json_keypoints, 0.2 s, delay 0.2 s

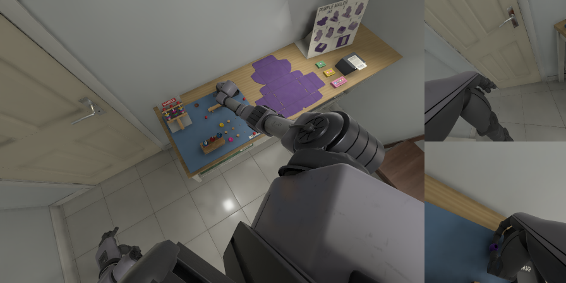R 467 -615 821, 0 0 -100, 71 -70 0, 5, tips 15 30 109, 22 56 110, 5 44 74, -11 40 66, -27 38 59. L 390 290 1015, 0 0 -100, -100 0 0, 96, tips 15 12 123, 26 -105 124, 5 -106 125, -16 -106 122, -40 -102 103. Base. Camera 187 -45 1710, 16 -27 -95, -86 -51 0
{"right": {"points": [466.7, -614.7, 941.2, 458.3, -606.0, 821.2, 476.0, -623.5, 821.2], "thumb": [15.2, 30.2, 108.9], "index": [21.7, 56.5, 110.2], "middle": [5.0, 43.6, 73.7], "ring": [-11.3, 40.1, 66.2], "little": [-27.1, 37.9, 59.0]}, "left": {"points": [390.2, 289.9, 1135.0, 332.2, 289.9, 1015.0, 448.2, 289.9, 1015.0], "thumb": [15.0, 12.0, 123.1], "index": [25.9, -105.4, 124.4], "middle": [5.0, -106.2, 125.3], "ring": [-16.1, -106.4, 121.7], "little": [-39.7, -102.0, 103.2]}, "base": [0.0, 0.0, 0.000]}

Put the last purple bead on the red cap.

{"right": {"points": [466.5, -614.7, 943.0, 459.8, -607.7, 823.0, 474.0, -621.8, 823.1], "thumb": [16.3, 34.8, 107.3], "index": [21.7, 52.6, 108.2], "middle": [5.0, 43.7, 69.0], "ring": [-11.4, 40.2, 60.9], "little": [-27.1, 37.9, 55.7]}, "base": [-0.2, 0.0, 0.000]}
